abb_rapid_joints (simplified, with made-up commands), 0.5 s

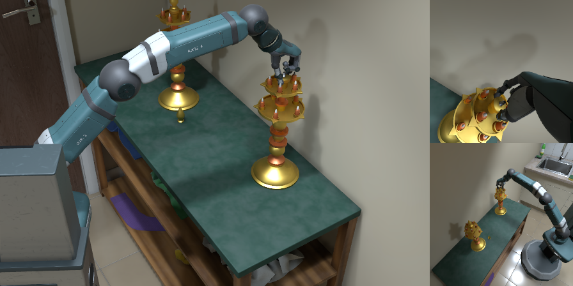R joints 68 39 43 61 0, 338 -645 364, 0 0 -100, 38 -93 0, 8, tips 0 31 124, 26 63 125, 6 44 71. Torso joints 485. Base. Camera -988 -404 1253, 76 -3 -65, -4 -100 0
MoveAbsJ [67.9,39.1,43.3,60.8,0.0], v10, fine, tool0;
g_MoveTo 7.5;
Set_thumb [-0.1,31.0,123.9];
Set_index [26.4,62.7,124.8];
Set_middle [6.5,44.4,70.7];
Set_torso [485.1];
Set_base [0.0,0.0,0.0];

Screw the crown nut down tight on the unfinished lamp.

MoveAbsJ [68.0,39.1,43.1,60.9,0.1], v10, fine, tool0;
g_MoveTo 11.9;
Set_thumb [7.2,25.2,124.6];
Set_index [23.4,69.9,125.4];
Set_middle [6.5,44.4,70.8];
